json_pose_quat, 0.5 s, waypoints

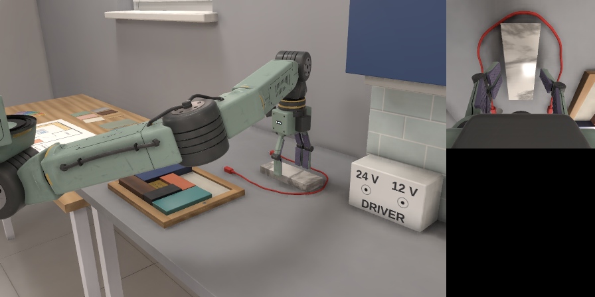R 821 -154 35, 0 0 -100, -100 4 0, 75. Base. Camera 81 -798 442, 59 73 -34, 76 -64 -4
{"arm": {"position": [0.821, -0.154, 0.035], "rotation": [0.002, -0.692, 0.722, 0.001], "gripper": 0.075}, "base": [0.000, 0.000, 0.000]}

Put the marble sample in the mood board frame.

{"arm": {"position": [0.821, -0.154, 0.032], "gripper": 0.066}}
